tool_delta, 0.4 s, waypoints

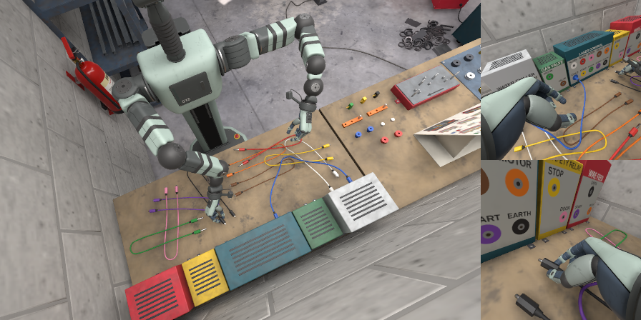R -174 1052 107, 39 80 -45, -71 -5 -70, 4, tips 14 28 104, 13 51 105, 5 37 56, -8 34 51. L 140 841 413, -55 81 -20, -33 1 94, 12, tips 13 -22 104, 13 -57 105, 6 -36 62, -8 -34 55. Base. Camera 1092, -7 93 35, 100 8 0

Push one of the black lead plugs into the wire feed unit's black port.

R501501497500500500496t501512496i502488496m500500497r500501497 L500500500500500500499t500501500i500500500m500500500r500500500 B500500500
